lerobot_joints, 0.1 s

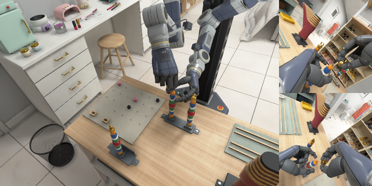R joints -30 53 16 77 4 -95 -26, 571 33 212, 0 0 -100, 72 70 0, 10, tips 15 33 124, 24 57 125, 7 59 125, -10 42 58, -22 41 52. L joints 81 -47 -70 96 87 -3 -48, 556 48 155, 85 -50 -17, -51 -86 0, 22, tips 16 -21 125, 15 -73 125, 7 -44 74, -10 -40 66, -22 -39 60. Torso joints 556. Base. Camera 992 237 652, -55 -45 -71, -55 83 -9
{"right_j1.pos": -30.0, "right_j2.pos": 53.1, "right_j3.pos": 15.9, "right_j4.pos": 76.8, "right_j5.pos": 3.6, "right_j6.pos": -95.3, "right_j7.pos": -26.5, "right_grip.pos": 11, "right_thumb_x.pos": 15.5, "right_thumb_y.pos": 32.8, "right_thumb_z.pos": 123.9, "right_index_x.pos": 24.3, "right_index_y.pos": 57.0, "right_index_z.pos": 125.2, "right_middle_x.pos": 6.6, "right_middle_y.pos": 58.9, "right_middle_z.pos": 125.4, "right_ring_x.pos": -10.0, "right_ring_y.pos": 42.5, "right_ring_z.pos": 57.6, "right_little_x.pos": -21.8, "right_little_y.pos": 40.6, "right_little_z.pos": 52.4, "left_j1.pos": 81.4, "left_j2.pos": -46.9, "left_j3.pos": -70.0, "left_j4.pos": 96.0, "left_j5.pos": 87.5, "left_j6.pos": -3.5, "left_j7.pos": -48.2, "left_grip.pos": 23, "left_thumb_x.pos": 15.5, "left_thumb_y.pos": -21.3, "left_thumb_z.pos": 124.8, "left_index_x.pos": 15.3, "left_index_y.pos": -72.5, "left_index_z.pos": 125.2, "left_middle_x.pos": 6.7, "left_middle_y.pos": -43.8, "left_middle_z.pos": 73.7, "left_ring_x.pos": -10.0, "left_ring_y.pos": -40.0, "left_ring_z.pos": 66.2, "left_little_x.pos": -21.7, "left_little_y.pos": -38.9, "left_little_z.pos": 59.7, "t1.pos": 556.2, "forward.pos": 0.0, "left.pos": 0.0, "turn_left.pos": 0.0}

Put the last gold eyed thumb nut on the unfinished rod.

{"right_j1.pos": -31.6, "right_j2.pos": 52.0, "right_j3.pos": 15.5, "right_j4.pos": 78.2, "right_j5.pos": 3.2, "right_j6.pos": -95.2, "right_j7.pos": -24.9, "right_grip.pos": 0, "right_thumb_x.pos": 16.5, "right_thumb_y.pos": 41.8, "right_thumb_z.pos": 121.9, "right_index_x.pos": 23.3, "right_index_y.pos": 53.0, "right_index_z.pos": 124.2, "right_middle_x.pos": 5.6, "right_middle_y.pos": 52.9, "right_middle_z.pos": 123.4, "right_ring_x.pos": -10.0, "right_ring_y.pos": 42.5, "right_ring_z.pos": 56.6, "right_little_x.pos": -21.0, "right_little_y.pos": 40.8, "right_little_z.pos": 52.2, "left_j1.pos": 81.3, "left_j2.pos": -46.9, "left_j3.pos": -70.0, "left_j4.pos": 96.0, "left_j5.pos": 87.4, "left_j6.pos": -3.5, "left_j7.pos": -48.1, "left_grip.pos": 22, "left_thumb_x.pos": 15.7, "left_thumb_y.pos": -20.6, "left_thumb_z.pos": 124.8, "left_index_x.pos": 15.3, "left_index_y.pos": -72.6, "left_index_z.pos": 125.2, "left_middle_x.pos": 6.6, "left_middle_y.pos": -43.6, "left_middle_z.pos": 73.3, "left_ring_x.pos": -10.1, "left_ring_y.pos": -40.0, "left_ring_z.pos": 65.7, "left_little_x.pos": -21.5, "left_little_y.pos": -38.8, "left_little_z.pos": 59.7, "t1.pos": 556.1, "forward.pos": 0.0, "left.pos": 0.0, "turn_left.pos": 0.0}
